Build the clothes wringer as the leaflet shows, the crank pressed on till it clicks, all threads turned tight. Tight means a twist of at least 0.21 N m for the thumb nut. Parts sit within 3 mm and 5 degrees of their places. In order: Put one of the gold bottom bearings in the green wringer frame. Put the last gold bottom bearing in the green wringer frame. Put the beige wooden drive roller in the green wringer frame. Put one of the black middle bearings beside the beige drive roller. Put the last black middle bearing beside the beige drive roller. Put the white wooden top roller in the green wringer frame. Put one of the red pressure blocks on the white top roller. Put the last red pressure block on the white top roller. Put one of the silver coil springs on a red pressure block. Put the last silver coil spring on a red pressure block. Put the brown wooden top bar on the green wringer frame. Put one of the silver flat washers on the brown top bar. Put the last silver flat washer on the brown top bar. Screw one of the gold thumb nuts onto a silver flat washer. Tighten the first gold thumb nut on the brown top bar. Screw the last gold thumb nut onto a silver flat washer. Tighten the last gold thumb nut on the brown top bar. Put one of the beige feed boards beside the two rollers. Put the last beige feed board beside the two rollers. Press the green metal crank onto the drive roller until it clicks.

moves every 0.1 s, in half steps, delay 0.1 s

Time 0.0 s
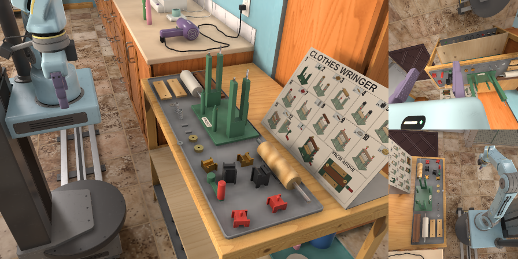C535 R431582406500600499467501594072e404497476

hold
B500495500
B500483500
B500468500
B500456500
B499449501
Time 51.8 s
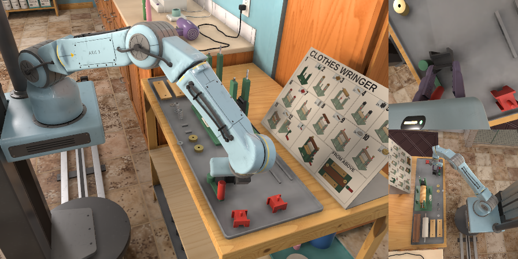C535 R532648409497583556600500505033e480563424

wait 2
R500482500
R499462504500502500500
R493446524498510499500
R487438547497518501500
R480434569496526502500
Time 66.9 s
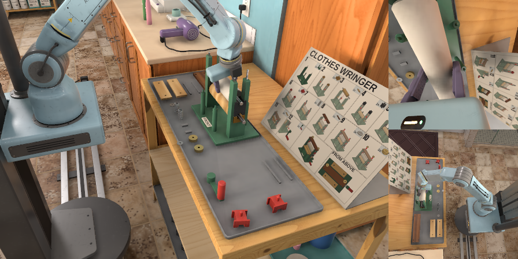C535 R536620485518594528591473531049e463521477

hold
R500500500500500500511
hold
hold
hold
hold
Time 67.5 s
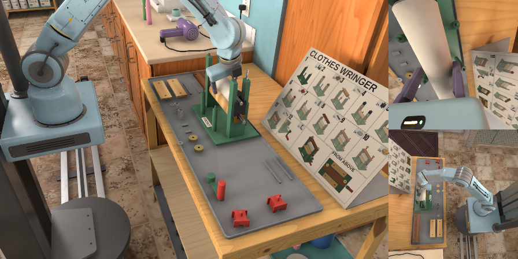C535 R536620485518594528591473531060e463520477

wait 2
R502500501
R503492499
R501464498
R493438493500504500487
R471446471501514503500
R451468447502524504500
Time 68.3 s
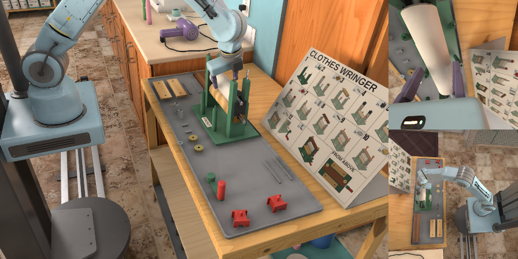C535 R535611483519594527592473529054e457515477

R438488431505532503500
R432496425505536503500
R442504422504536505500
R456510419505538506500
R483518418505538506500
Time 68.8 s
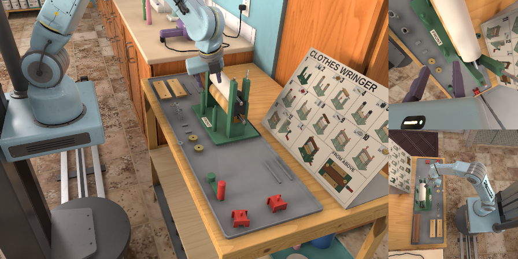C535 R520609466523594525597476501047e448508471

R507526415505538503500
R530534414505536503500
R542538413507536504500
R548540412508536503500
R548540412508536503500
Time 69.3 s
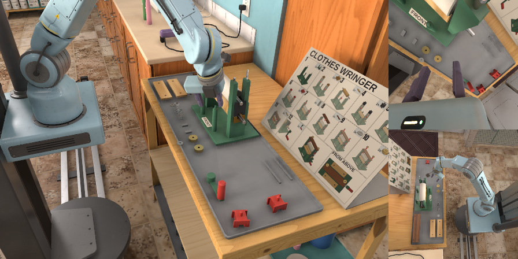C535 R523616443527594522592481466047e456514463

R547538413509536501500
R548538414509536501500
R548540412509536501500
R548540412507536500500
R547538413508536498500
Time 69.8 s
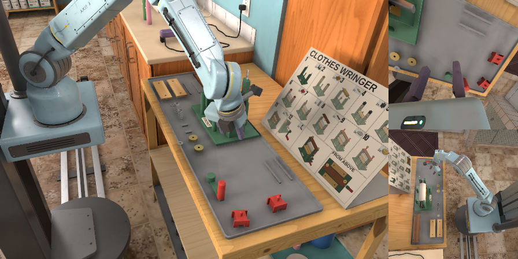C535 R536627419532593519576487436047e471530451

R548538414510536500500
R548538412510538500500
R550540413510536500500
R547536416509534501500
R543534423507532500500
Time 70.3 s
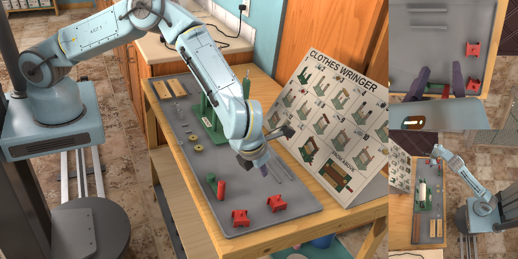C535 R549637395538591516549494413047e481551438

R532526442506524499500
R519516465503514499500
R510506482501508498500
hold
hold
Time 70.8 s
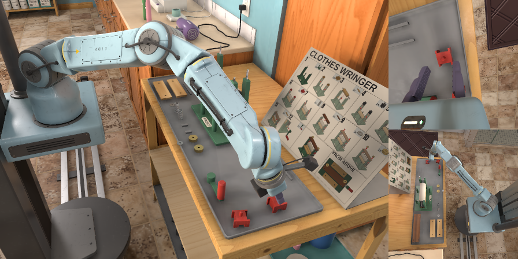C535 R556643382540591513532499405047e483566430

R501514503
R499528504
R498534503
R498532503
R499524502
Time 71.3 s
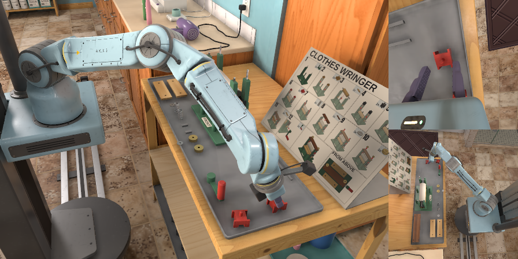C535 R556648382540591513532499405047e484568429

R501514503500500500478
R499506502
hold
R499500502
hold
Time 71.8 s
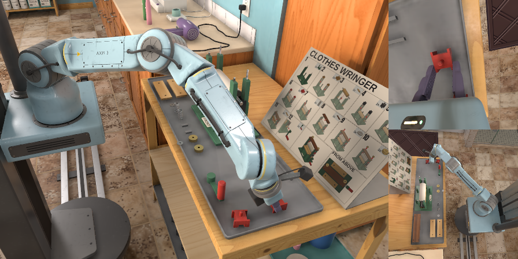C535 R555652383540591513532499405033e484570429

hold
hold
R500500500500500500490
hold
hold
R500482500
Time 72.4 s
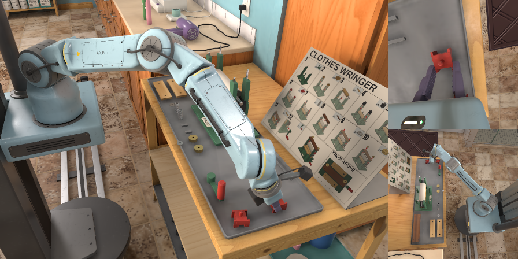C535 R555652383540591513532499405033e484569429

R499460504
R494440523
R489428545
R483424564
R481424574
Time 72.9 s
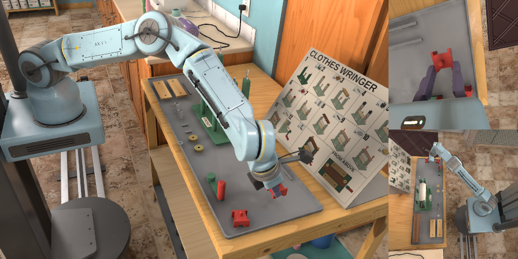C535 R554640388541590513532499405033e483559435

R479424580
R479424580
R479424580
R478422582
R478424579
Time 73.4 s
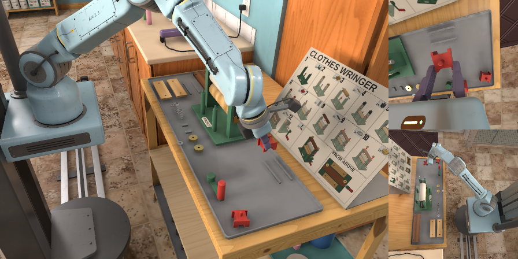C535 R549619409541590513532499405033e476536453

R478424579
R479424580
R481424579
R481424579
R479428580
